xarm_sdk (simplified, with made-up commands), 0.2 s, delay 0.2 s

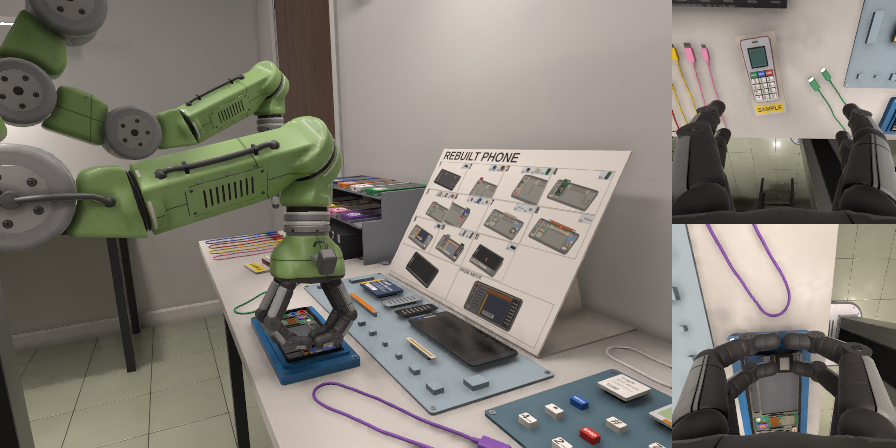R 349 -185 35, -10 -14 -99, -99 -1 10, 2, tips 18 -10 128, 18 7 127, -18 15 131, -18 -15 131. L 432 289 173, 0 0 -100, 0 -100 0, 126, tips 18 74 147, 18 -74 147, -18 -74 147, -18 74 147. Base. Camera 207 -693 303, 34 92 -19, 93 -36 -5
right.set_servo_cartesian([349.3, -185.5, 35.5, 173.9, -7.8, -88.8])
right.set_gripper_position(11)
right.move_thumb(18.4, -10.3, 127.9)
right.move_index(18.4, 7.4, 126.7)
right.move_middle(-18.4, 15.2, 131.1)
right.move_ring(-18.4, -14.9, 130.9)
left.set_servo_cartesian([431.7, 289.3, 172.7, -179.9, 0.1, 0.0])
left.set_gripper_position(850)
left.move_thumb(18.4, 74.0, 146.6)
left.move_index(18.4, -74.1, 146.5)
left.move_middle(-18.4, -74.1, 146.5)
left.move_ring(-18.4, 74.1, 146.5)
base.move(0.0, 0.0, 0.0)

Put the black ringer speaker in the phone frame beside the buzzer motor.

right.set_servo_cartesian([340.9, -176.0, 25.1, 173.1, -7.2, -88.7])
right.set_gripper_position(10)
right.move_thumb(18.4, -9.9, 127.7)
right.move_index(18.4, 7.1, 126.6)
right.move_middle(-18.4, 7.1, 126.4)
right.move_ring(-18.4, -6.9, 126.6)
left.set_servo_cartesian([431.6, 289.3, 172.9, -180.0, 0.0, 0.0])
base.move(0.1, 0.0, 0.0)
